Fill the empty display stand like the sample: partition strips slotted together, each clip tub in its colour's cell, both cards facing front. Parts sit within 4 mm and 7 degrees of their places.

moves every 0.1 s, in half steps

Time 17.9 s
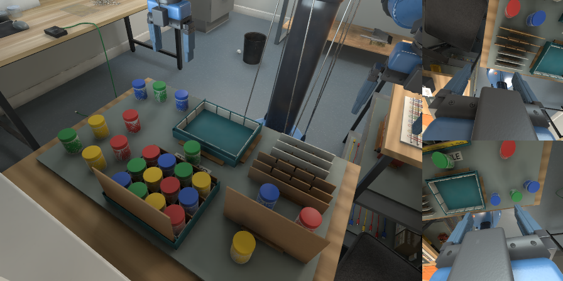C547 R472580400500600500414500550094e513543465 L580574332500600500414500550094e610540403

hold
B502499500
B506497499
B511495498
B517493498
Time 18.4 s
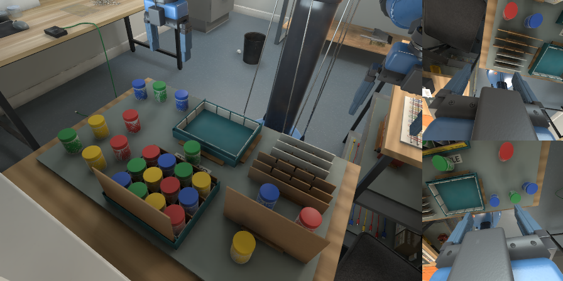C547 R469579399500600500414500551094e510543464 L577574331500600500414500551094e607540401

B522490498
B526488497
B529487496
B530487496
B530487496
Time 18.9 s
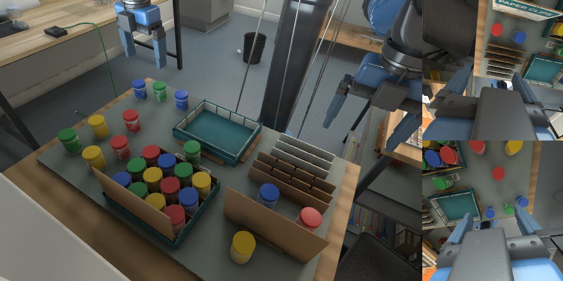C547 R453580390500600500414500552094e497543456 L561574321500600500414500552094e593540392

B529487496
B528488497
R501498501 B525489497
B521490497
L501498501 B516492498
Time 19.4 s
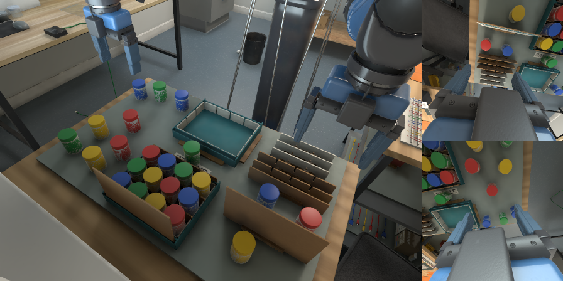C547 R440580383500600500415500553094e484543448 L546574312500600500415500553094e579540382

B511495499
B506498499
hold
hold
hold
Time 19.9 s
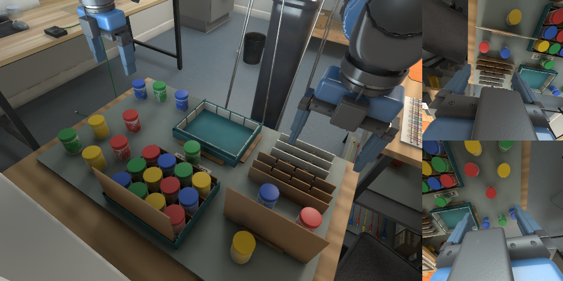C547 R438579382500600500415500553094e481543446 L544574311500600500415500553094e576540380

hold
hold
R496504502500500500488 L497502500500502500484
R492518512496504502500 L502514507492516503500
R485534527492510506468 L507528519485532505460
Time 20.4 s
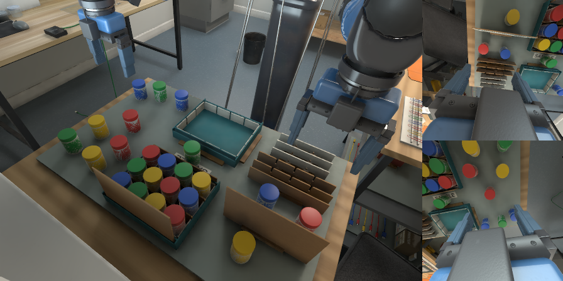C547 R437583384499600498416500555090e481544448 L544576312498600496420501560094e577541382

R476552540486514509500 L512546535490550502460
R466564550484516512500 L516558543497562497460
R462572555484518512500 L516564546501568496460
R462574552484518512500 L516564546502570494460
R463570548485516514500 L514564544502568494466
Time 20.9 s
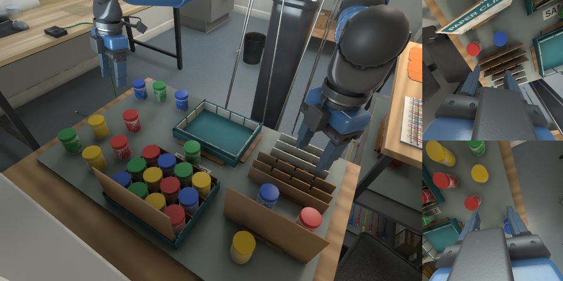C547 R427601397487598485426501567062e488550463 L548593324498600496469503595054e583548396

R469562545488516514500 L516564546501568496500
R477548536491512511500 L517564544503570497500
R485532524493508508500 L517564544503570497500
R492514512 L516562546503568497500
R497504503 L514560542503564497500
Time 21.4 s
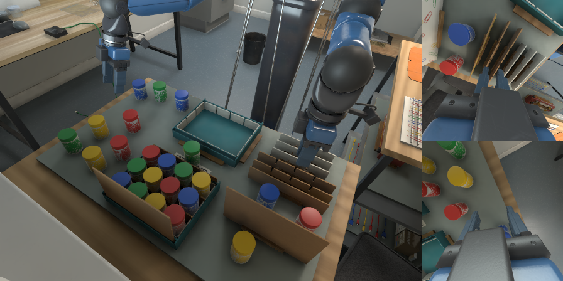C547 R422611404479596480432500573062e493552470 L553610336500600499533501594020e588552407

L512552532501550498500
L509542524501534498500
L504522511500518500500
L502506504
hold
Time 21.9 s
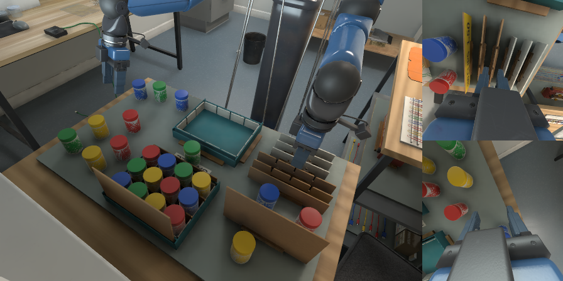C547 R422611404479596480432500573062e493552470 L554618340500600500553500585020e590553412

hold
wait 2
L500522500
L500544500
L502550501
L500544500500500500480
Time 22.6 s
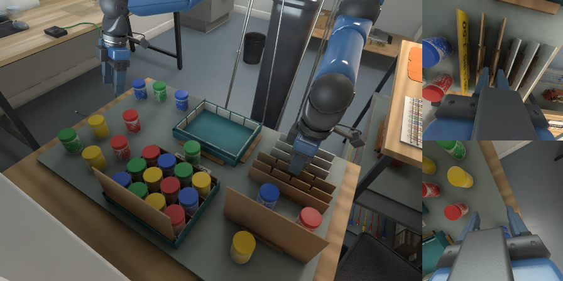C547 R422611404479596480432500573062e493552470 L554624340500600500553500585020e589552411

L500526500
hold
hold
L500498500
hold
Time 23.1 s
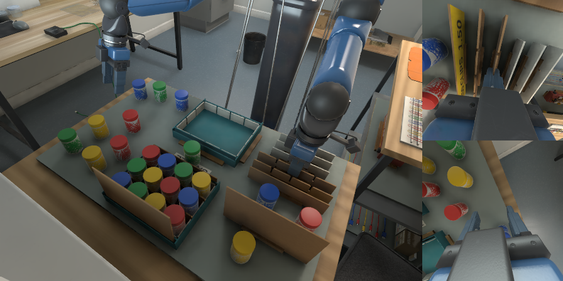C547 R422611404479596480432500573062e493552470 L554629341500600500553500585003e589552410

L500496500
L500482500
L497464503
L480450520
L460444539
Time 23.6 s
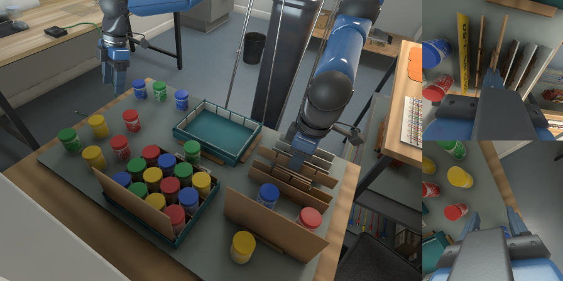C547 R422611404479596480432500573062e493552470 L552622342500600500553500585003e590553412

L437456559
L421476577
L415490585
L413496584
L413500584
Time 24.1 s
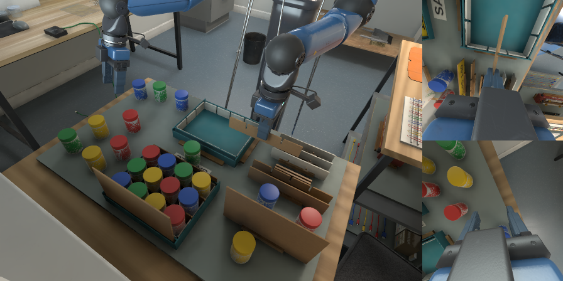C547 R422611404479596480432500573062e493552470 L531615362501600499553500585003e589553417

L413500584
L416500581
L423502576
L440510559
L461514538
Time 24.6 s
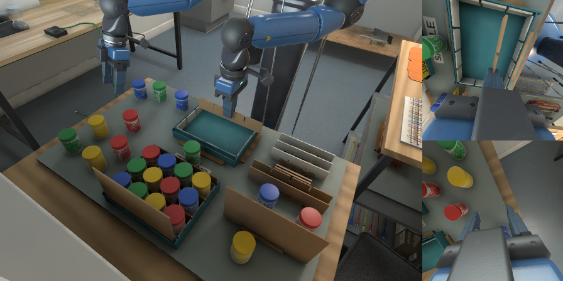C547 R422611404479596480432500573062e493552470 L512615381501600499553500585003e582552417

L481510518
L493504505502500501500
hold
hold
L502508501499500502500
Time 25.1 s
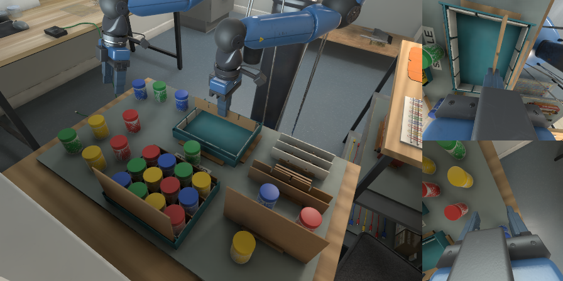C547 R422611404479596480432500573062e493552470 L508617384500600500553500585003e580552417

L500518503
L500522503500500503500
L500520500
L501512498
L500504500
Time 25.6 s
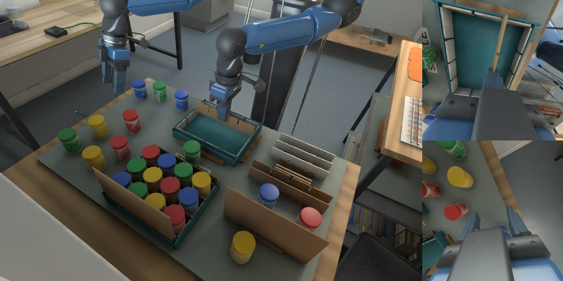C547 R422611404479596480432500573062e493552470 L508622385499600500553501585003e581552417

hold
hold
hold
L500512500
L500526500
L500528500
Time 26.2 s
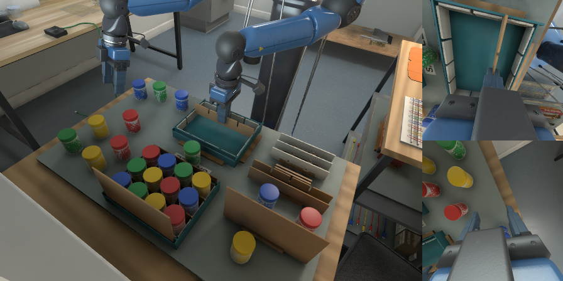C547 R422611404479596480432500573062e493552470 L508624385499600500553501585003e580552417

L500524500500500500513
L500514500
hold
hold
L500496500
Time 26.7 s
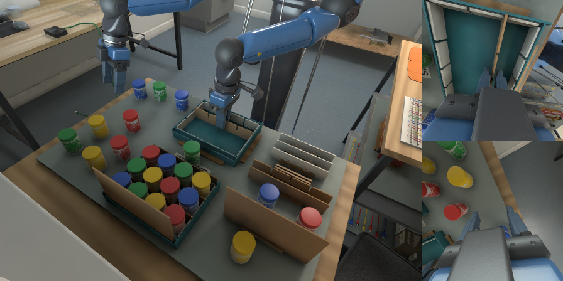C547 R422611404479596480432500573062e493552470 L508629385499600500553501585016e580552417

L500474500
L504452495
L524452473
L545466446500500500504
L562482424
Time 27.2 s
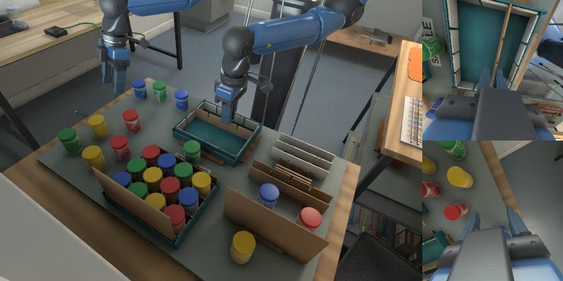C547 R422611404479596480432500573062e493552470 L513619379498600500553501585016e583552417

L571492410
L575494406500500497500
L575496406
L575496406
L575494406
